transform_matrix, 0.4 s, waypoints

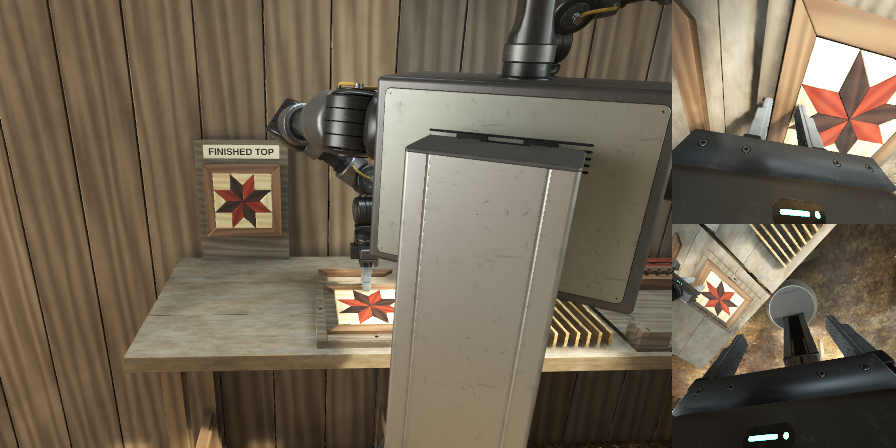R 317 13 453, 0 0 -100, 0 -100 0, 110. L 416 376 43, 0 0 -100, -86 -51 0, 32. Base. Camera -673 -91 654, 83 43 -35, 46 -89 2
right matrix: 1.000 -0.001 -0.001 0.317 -0.001 -1.000 0.000 0.013 -0.001 0.000 -1.000 0.453; gripper: 0.110
left matrix: 0.511 -0.860 0.000 0.416 -0.860 -0.511 -0.003 0.376 0.003 0.002 -1.000 0.043; gripper: 0.032
base: 0.000 0.000 0.000

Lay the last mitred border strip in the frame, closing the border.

right matrix: 1.000 -0.001 -0.001 0.317 -0.001 -1.000 0.000 0.012 -0.001 0.000 -1.000 0.453
left matrix: 0.513 -0.858 0.000 0.416 -0.858 -0.513 -0.004 0.376 0.003 0.002 -1.000 0.055
